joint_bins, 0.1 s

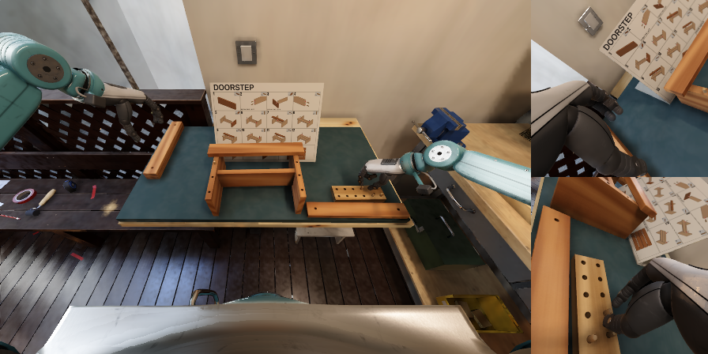R joints 63 67 -79 86 106 -42 -46, 480 -356 77, 0 0 -100, 64 77 0, 6, tips 15 32 125, 15 62 126, 6 44 74. L joints 65 59 -43 98 70 -77 12, 535 332 277, 0 0 -100, -95 32 0, 72, tips 15 -3 124, 21 -90 125, 4 -90 125. Torso joints 407. Base. Head 0 52. Camera 114 0 582, 62 0 -78, 0 -100 0

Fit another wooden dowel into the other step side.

127 126 128 126 128 129 128 15 128 128 128 128 128 128 128 128 128 128 128 128 128 128 128 128 191 128 128 128 128 128 128 128 128 128 128 128 128 128 128 128
